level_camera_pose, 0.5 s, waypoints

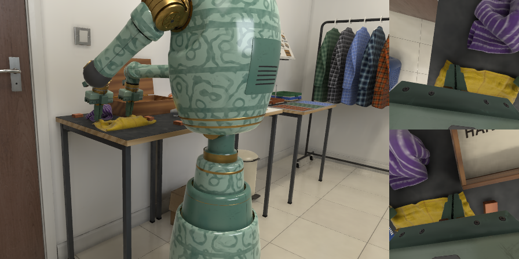R -310 261 1453, -15 98 12, 66 1 75, 2. L -420 262 1323, -14 98 13, 67 0 75, 2. Base. Camera 1094, 1 22 98, 100 -4 0
R422565613485598512566501575002 L395565581486598513567500575002 B500500500

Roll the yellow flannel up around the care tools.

R428555609472593524566501575003 L400555576472593525567500575003
